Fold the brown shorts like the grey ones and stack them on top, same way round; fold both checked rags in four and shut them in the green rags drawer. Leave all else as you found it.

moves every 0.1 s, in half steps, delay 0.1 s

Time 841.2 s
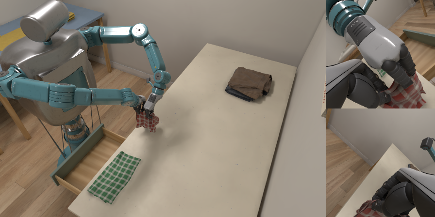C545 R471733475501600501553498585000t514536624i521549625m505549626e405655420 L485733465499600499550502587000t515466625i522452625m508450625e475657544

hold
hold
hold
hold
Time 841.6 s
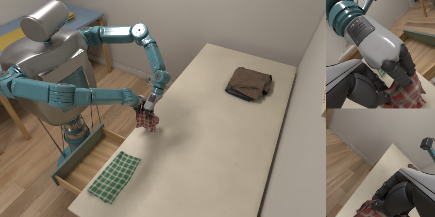C545 R471733475501600501553498585000t514536624i521549625m505549626e405655420 L485733465499600498550502587000t515466625i522452625m508450625e475657544

hold
R489500506 L489500506
R474500514e494492489 L475500515
R457500522e490484484 L460500524500502500500
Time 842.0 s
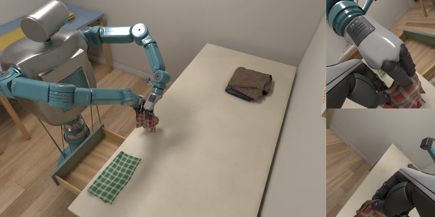C545 R470733475501600501553498585000t514536624i521549625m505549626e404654419 L484733466499600498550502587000t515466625i522452625m508450625e475656546

R448500527499500502500e491474491 L450498527
R443498529e493462501 L445498529501502498500
R442500530e496460509 L444500531503502499500
R441500532 L444500531502502501500e497486530
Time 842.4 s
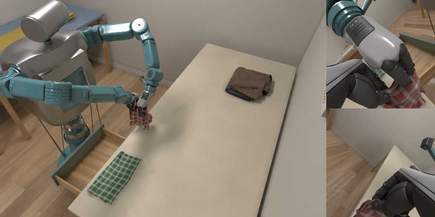C545 R460733480501600501553499585000t514536624i521549625m505549626e403649418 L474733471500600499551501586000t515466625i522452625m508450625e475652551

R443500533 L444500531e498498537
R444500531499500502500 L444500531500502500500e499502541
R443504529 L444502531e498506532
R444510525 L446508526e499510526
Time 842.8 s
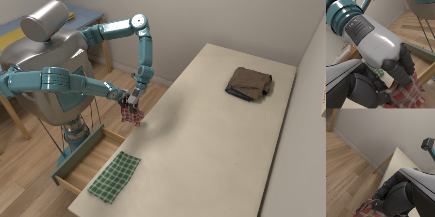C545 R448733487501600501553499585000t514536624i521549625m505549626e402638424 L462733477500600499552501586000t515466625i522452625m508450625e474650558

R446516521 L450516523500502500500e500506515
R451528519e505482551 L453528520e498502499
R458538514e511504538 L460536515e499500484
R467550509e518524524 L469548510e505508474
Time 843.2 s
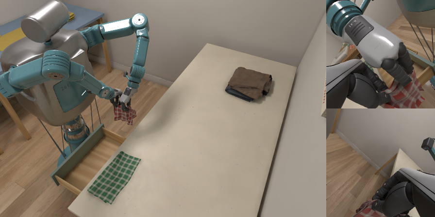C545 R436737492500600501553499585000t514536624i521549625m505549626e403631438 L450738483500600499553501585000t515466625i522452625m508450625e474651560

R477556507e521540512 L478556505e506516468
R487560505e522552501 L488560503e505526469
R494564504e520560494 L495564502e505536474
R497566501e519566491 L499566502501500498500e505540476
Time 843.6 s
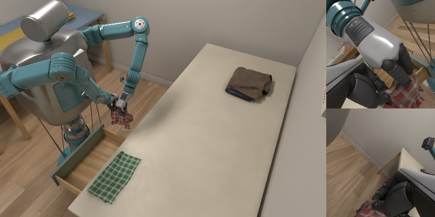C545 R432749493500600501553499585000t514536624i521549625m505549626e407641438 L446749484500600500553501585000t515466625i522452625m508450625e475655554

R497564501e515566487 L500564500e504542478
R499552502e510558487 L500550500e501536483
R499538502e505544489 L500536500e502526492
R499520502498500499500e503524493 L502518501e500514496
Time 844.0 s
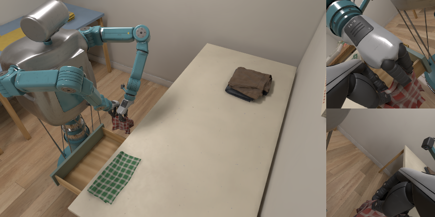C545 R432761493500600501553499585000t514536624i521549625m505549626e409653436 L446761484500600500553500585000t515466625i522452625m508450625e476663551

Re502510496 Le500504500
R500502500
hold
hold
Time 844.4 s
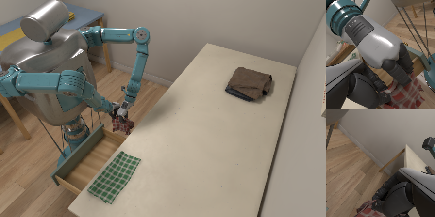C545 R432763493501600500553500585000t514536624i521549625m505549626e409654436 L446763484500600500553500585000t515466625i522452625m508450625e476664551

hold
L500500500
hold
R495502496 L498502495
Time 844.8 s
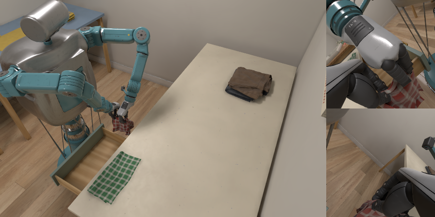C545 R431763493501600500553500585000t514536624i521549625m505549626e409654436 L446763484500600500553500585000t515466625i522452625m508450625e476664550

R492506490499500502500 L492504488499500502500
R487510481 L488508479
R483512475499500502500e495512473 L486510474497500501500
R482512472497500503500e493514464 L483512470
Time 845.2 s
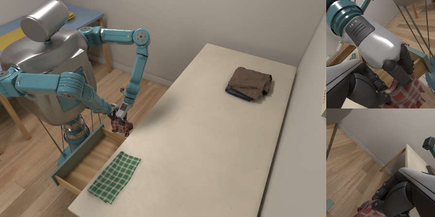C545 R429765489500600499553501585000t514536624i521549625m505549626e409655432 L443765480499600499553501585000t515466625i522452625m508450625e475664545

R480512471e492512465 L482512472497500501500
R480512471e492512470 L484512473497500503500
R482512472497500501500e490512469 L484510473
R481514474497500503500e489516466 L482514472497500501500
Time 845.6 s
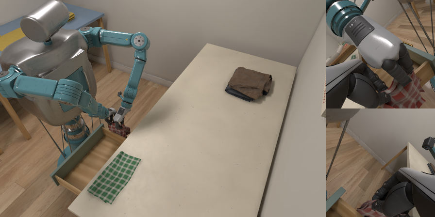C545 R425767483499600497553503585000t514536624i521549625m505549626e407658425 L439767474498600497553504585000t515466625i522452625m508450625e474665536

R481514474497500503500e488518468 L483514470497500501500
R483518475497500503500e489520471 L485518475497500503500
R484520477497500503500e488522473 L486520478497500503500e497534497
R486522478497500503500e489524475 L488524479497500503500e495536496
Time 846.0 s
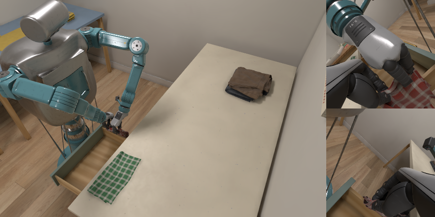C545 R422771478497600495553506585000t514536624i521549625m505549626e405662418 L436771469496600495553506585000t515466625i522452625m508450625e472669530

R486524478497500503500e489526477 L489522477496500500500e494536493
R486526478497500503500e488528479 L488526479496500500500e494538495
R486526478e488526479 L488524479495500502500e493540497
R485526480497500503500e489526482 L487526481
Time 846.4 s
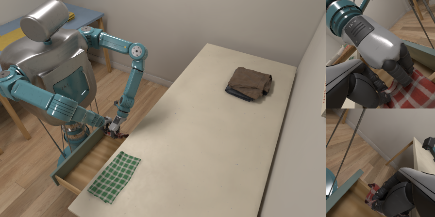C545 R419776473495600493553509585000t514536624i521548625m505549626e402668413 L433776464495600492552509585000t515466625i522452625m508450625e471677529

R487526481495500502500e488526483 L490526480497500503500
R488526479495500502500e487526485 L490526480495500502500
R488528479497502503500e487526485 L489526482495500502500
R488528479497502503500e489524486 L488526479495502502500e487558518
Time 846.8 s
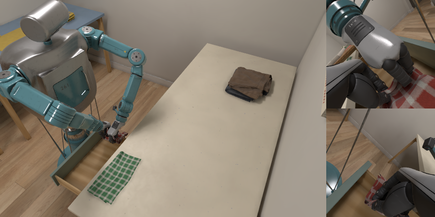C545 R416782469493599490553512584000t514536624i521548625m505549626e399673410 L430782459494599489552512584000t515466625i522452625m508450625e468686529

R487526481497500503500e488524488 L490526480497502503500
R490522484495500502500e489520490 L493522486497500503500
R492514488 L494514489
R494508493 L496508494
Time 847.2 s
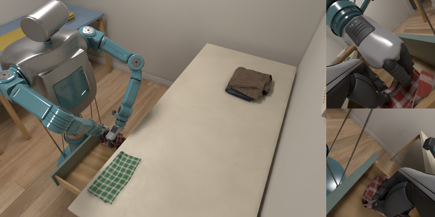C545 R414786465492599487552515584000t514536624i521548625m505549626e397677408 L428786456492599487553515584000t515466625i522452625m508450625e466695532

hold
hold
hold
hold
R498502495499500502500 L498502495497500501500
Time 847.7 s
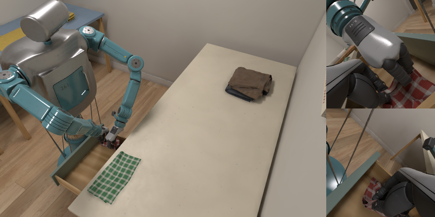C545 R414787465492599487552515584000t514536624i521548625m505549626e397678407 L428787455492599487553516584000t515466625i522452625m508450625e465697532

R494506489497500503500e496504494 L494506489
R489510482495500502500e489510486 L491510482497500503500
R483514475494500504500e485510484 L486514474494500504500
R482516472494500504500e485510484 L485514471494500504500
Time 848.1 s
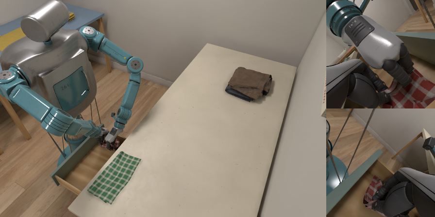C545 R412788461491598484552518583000t514536624i521548625m505549626e395679405 L426788452490598485552518583000t515466625i522452625m508450625e462703532

R482516472494502504500e485510484 L484514473494500504500
R483514470494500504500e485508484 L485514471492500503500
R483512470494500504500e483506484 L483512470492500503500
R483510470494500504500e482506483 L483510470494500504500
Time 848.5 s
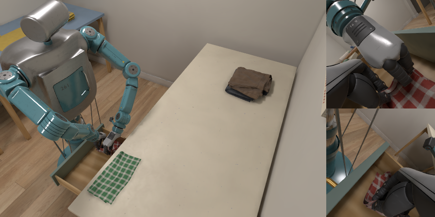C545 R409791456488597480551523583000t514536624i521548625m505549626e393681403 L423791447488597481552523583000t515466625i522451625m508450625e457709532

R483508470e481506480 L483508470
R483508470497500503500e481504480 L483508470495500502500
R481508469496502505500e480504482 L482506467495500502500
R481508469494502504500e480504482 L481508469495500502500
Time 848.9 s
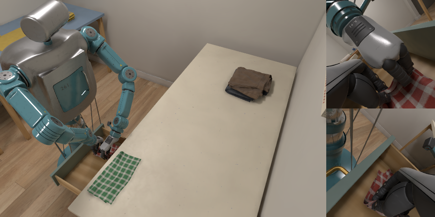C545 R405793449486596477551527582000t514536624i521548625m505549626e388682399 L419793440486596477551527582000t515466625i522452625m508450625e451715529

R481506469e480504482 L483506470497500503500
R485506475497500501500e483502485 L487506476497500503500
R491504482497500501500e487500490 L491504482
Re494502495 L495502491
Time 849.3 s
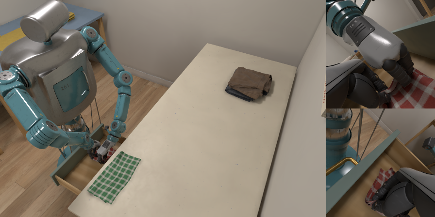C545 R401794443484595474551530581000t514536624i521548625m505549626e384683395 L415794434483595474550531581000t515466625i522452625m508450625e443719524

R496502498499500502500
R498500499
hold
R500500500 Lt503468486
